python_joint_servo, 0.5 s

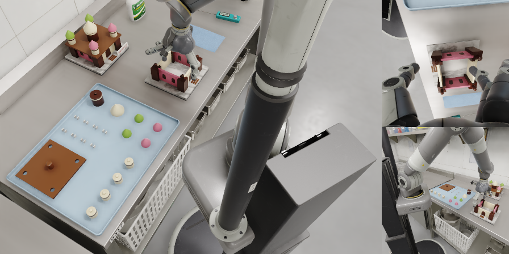R joints 45 39 48 113 -53 50 -10, 571 -41 136, 6 3 -100, 91 40 7, 120, tips 0 -75 176, 30 125 157, 0 69 178, -30 125 157. Torso joints 890. Base. Camera -227 360 1031, 49 -28 -83, -49 -87 1
arm.servo_j([0.781, 0.684, 0.844, 1.967, -0.931, 0.866, -0.178])
arm.gripper.move(0.120)
arm.move_thumb(0.000, -0.075, 0.176)
arm.move_index(0.030, 0.125, 0.157)
arm.move_middle(0.000, 0.069, 0.178)
arm.move_ring(-0.030, 0.125, 0.157)
torso.move(0.890)
base.move(0.000, 0.000, 0.000)

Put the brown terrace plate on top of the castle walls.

arm.servo_j([0.505, 0.605, 0.805, 2.024, -0.894, 0.852, 0.373])
arm.gripper.move(0.084)
arm.move_thumb(0.000, -0.060, 0.176)
arm.move_index(0.030, 0.124, 0.157)
arm.move_middle(0.000, 0.046, 0.178)
arm.move_ring(-0.030, 0.124, 0.157)
